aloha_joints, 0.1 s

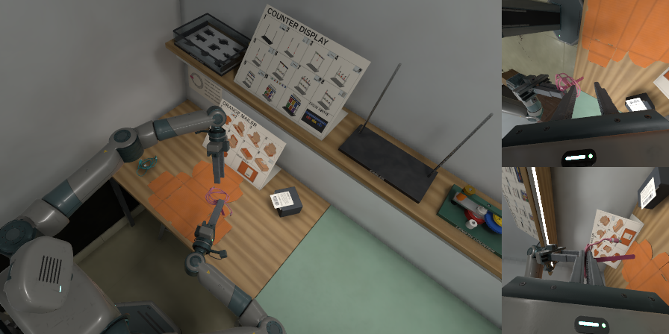R joints 60 39 -86 134 -26 -71 -6, 634 -52 1140, 93 37 0, 0 0 -100, 6. L joints 93 11 -83 44 119 -100 -27, 714 28 1154, -33 -41 -85, 82 33 -48, 45. Torso joints 790. Base. Camera 148 -442 2308, 49 29 -82, 63 -77 11
[1.630, 0.196, -1.451, 0.772, 2.075, -1.738, -0.467, 0.35, 1.045, 0.678, -1.500, 2.335, -0.446, -1.237, -0.099, 0.05, 0.790, 0.000, 0.000, 0.000]

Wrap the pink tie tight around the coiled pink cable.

[1.577, 0.418, -1.395, 1.114, 2.025, -1.443, -0.412, 0.35, 1.045, 0.679, -1.499, 2.335, -0.448, -1.236, -0.097, 0.04, 0.790, 0.000, 0.000, 0.000]
